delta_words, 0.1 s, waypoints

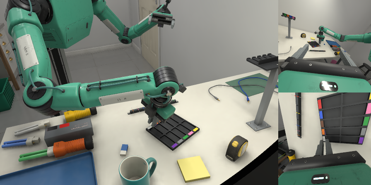R 19 495 568, -20 95 24, 66 31 -68, 8. L 97 265 1070, -15 7 -99, -97 -20 14, 110. Camera 542, -3 54 84, 100 6 0

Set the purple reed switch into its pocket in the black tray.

R right 1 down 17 near 2 tipaway 3 ccw 3 tipleft 1 open 1 L right 0
